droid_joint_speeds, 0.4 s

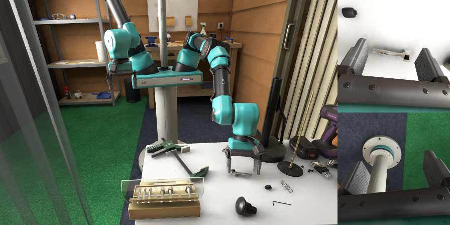R joints -3 31 125 -41 32 39, 530 -264 262, 0 0 -100, 0 -100 0, 94. L joints -4 88 39 -24 36 1, 895 135 35, 34 -11 -93, -29 -96 1, 84. Camera 1363 -190 496, -90 14 -42, 16 99 -3

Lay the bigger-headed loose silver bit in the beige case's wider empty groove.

[0.00, 0.00, 0.00, 0.00, 0.00, 0.00, 0.00, 0.01, 0.13, -0.24, 0.03, 0.09, -0.08, 0.11]
